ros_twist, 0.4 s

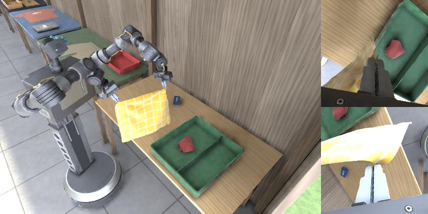R 429 79 462, 23 36 -91, -49 -76 -42, 2. L 608 350 460, 11 17 -98, 99 3 11, 2. Base. Camera 1145 -612 1252, -38 65 -66, 86 52 1

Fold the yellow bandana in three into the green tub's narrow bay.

right_twist: {linear: {x: 0.001, y: 0.001, z: -0.001}, angular: {x: 0.00, y: 0.00, z: 0.00}}
right_gripper: {position: 0.000}
left_twist: {linear: {x: -0.001, y: 0.001, z: -0.001}, angular: {x: 0.00, y: 0.00, z: 0.00}}
left_gripper: {position: 0.001}
cmd_vel: {linear: {x: -0.058, y: 0.005}, angular: {z: -0.428}}
